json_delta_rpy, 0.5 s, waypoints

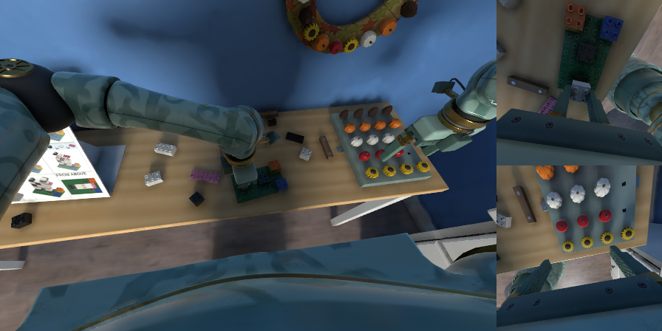R 354 -446 140, 0 0 -100, 0 -100 0, 110. L 372 -20 69, -1 -1 -100, -99 -15 1, 31. Base. Camera 166 -9 530, 47 -6 -88, -13 -99 0

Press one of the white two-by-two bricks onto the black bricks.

{"right": {"position": {"x": 0.0, "y": -0.2, "z": -0.1}}, "left": {"position": {"x": -0.5, "y": 0.3, "z": -4.0}, "rotation": {"roll": 0.1, "pitch": -0.1, "yaw": 0.1}, "grip": 0.00}, "base": {"forward": 0.0, "left": -0.1, "turn_left": 0.0}}
